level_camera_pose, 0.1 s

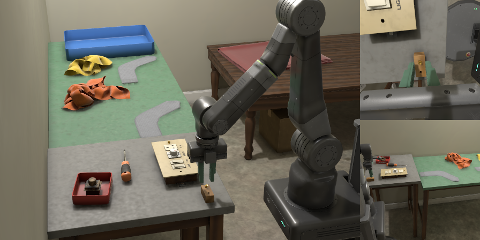R 72 898 1374, 0 100 1, 98 0 21, 22. Base. Camera 960, 0 45 89, 100 1 0
R518724593500600501598500521022 B500500500

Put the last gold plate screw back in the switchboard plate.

R518726593500600500598500521022
